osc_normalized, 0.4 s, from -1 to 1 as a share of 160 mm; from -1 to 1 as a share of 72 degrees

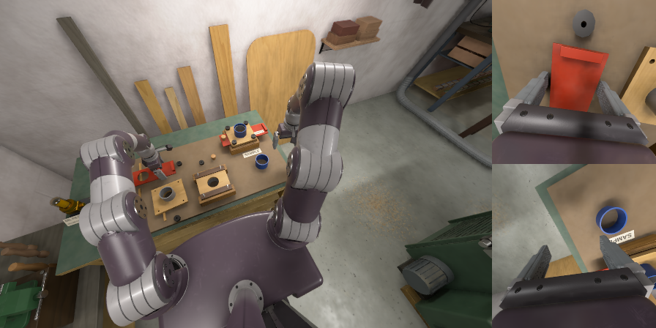R 404 -389 998, 1 0 -100, 23 97 0, 94. L 577 218 874, 4 2 -100, -100 -2 -4, 94. Base. Camera 8 -27 1612, 50 -20 -84, -37 -93 0

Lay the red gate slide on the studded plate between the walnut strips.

[0.000, 0.000, 0.000, 0.000, 0.000, 0.000, -1.00, 0.000, 0.000, 0.000, 0.001, 0.001, 0.007, -0.14, 0.000, 0.000, 0.000]
